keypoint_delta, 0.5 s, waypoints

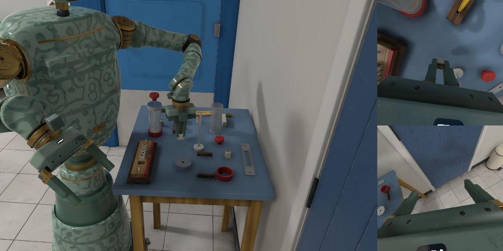R -193 450 514, 72 63 -28, -36 0 -93, 110. L -12 659 1057, 0 100 -1, 96 0 28, 16. Base. Camera 717, 2 51 86, 100 -3 0

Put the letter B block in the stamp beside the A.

R500500500 L462450478483499480518499520 B500500500
